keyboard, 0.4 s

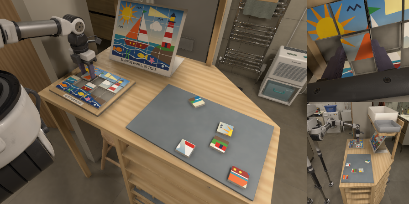R -301 503 710, 0 100 0, 84 0 -54, 47. Base. Camera 539, 0 69 72, 100 1 0

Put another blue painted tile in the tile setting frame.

> f9 x5
